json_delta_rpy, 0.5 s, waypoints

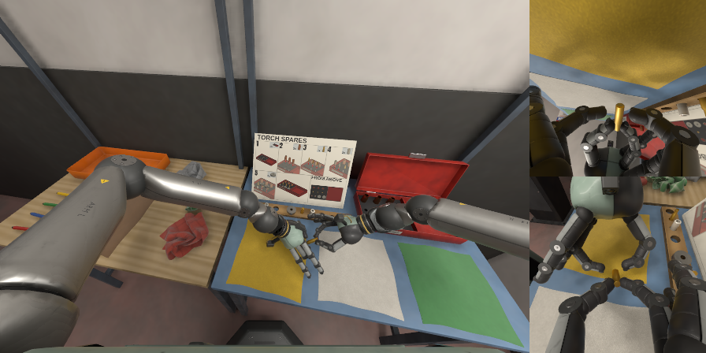R 421 -192 74, 4 75 -67, 100 2 8, 5, tips 0 -13 144, 23 78 145, 0 10 146, -23 77 145. L 415 -158 50, 3 -67 -75, 100 8 -3, 28, tips 0 24 129, 23 -102 129, 0 -22 130, -23 -103 129. Base. Head 0 45. Camera 136 -2 671, 70 0 -71, 0 -100 0

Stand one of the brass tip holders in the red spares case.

{"right": {"position": {"x": 1.6, "y": -12.8, "z": 7.1}, "rotation": {"roll": -5.8, "pitch": -1.5, "yaw": 5.4}, "grip": 0.00, "thumb": {"thumb_x": 0.0, "thumb_y": 7.2, "thumb_z": -3.3}, "index": {"index_x": 0.0, "index_y": 0.1, "index_z": -0.2}, "middle": {"middle_x": 0.0, "middle_y": -12.0, "middle_z": -5.2}, "ring": {"ring_x": 0.0, "ring_y": -0.1, "ring_z": 0.1}}, "left": {"position": {"x": -1.3, "y": 32.8, "z": 29.6}, "rotation": {"roll": 0.4, "pitch": 0.0, "yaw": -0.6}, "thumb": {"thumb_x": 0.0, "thumb_y": 0.2, "thumb_z": 0.4}, "index": {"index_x": 0.0, "index_y": 0.1, "index_z": 0.1}, "middle": {"middle_x": 0.0, "middle_y": -0.1, "middle_z": -0.1}, "ring": {"ring_x": 0.0, "ring_y": -0.1, "ring_z": -0.1}}}
